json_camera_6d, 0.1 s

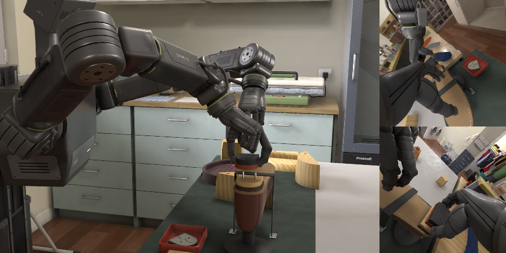R 122 71 988, 1 98 20, 97 4 -22, 44, tips 13 11 105, 20 67 105, 5 67 105, -9 35 47, -18 35 43. L 134 22 1122, 0 98 20, 25 -19 95, 65, tips 12 0 104, 20 -78 105, 5 -78 105, -8 -34 56, -18 -32 50. Base. Camera 1329, 0 -98 -19
{"right": {"position": [0.122, 0.071, 0.988], "rotation": [0.227, -0.192, 0.955, 0.974, 0.038, -0.224], "gripper": 0.044, "thumb": [0.013, 0.011, 0.105], "index": [0.020, 0.067, 0.105], "middle": [0.005, 0.067, 0.105], "ring": [-0.009, 0.035, 0.047], "little": [-0.018, 0.035, 0.043]}, "left": {"position": [0.134, 0.022, 1.122], "rotation": [-0.968, -0.049, 0.248, 0.253, -0.191, 0.949], "gripper": 0.065, "thumb": [0.012, 0.000, 0.104], "index": [0.020, -0.078, 0.105], "middle": [0.005, -0.078, 0.105], "ring": [-0.008, -0.034, 0.056], "little": [-0.018, -0.032, 0.050]}, "base": [0.000, 0.000, 0.000]}

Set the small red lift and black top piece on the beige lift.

{"right": {"position": [0.127, 0.078, 0.988], "rotation": [0.244, -0.192, 0.951, 0.970, 0.035, -0.242], "gripper": 0.029, "thumb": [0.014, 0.035, 0.099], "index": [0.019, 0.055, 0.103], "middle": [0.005, 0.055, 0.102], "ring": [-0.009, 0.035, 0.047], "little": [-0.018, 0.035, 0.043]}, "left": {"position": [0.134, 0.022, 1.122], "rotation": [-0.968, -0.049, 0.248, 0.253, -0.191, 0.949], "gripper": 0.066, "thumb": [0.012, 0.000, 0.104], "index": [0.020, -0.078, 0.105], "middle": [0.005, -0.079, 0.105], "ring": [-0.008, -0.034, 0.056], "little": [-0.018, -0.032, 0.050]}, "base": [0.000, 0.000, 0.000]}
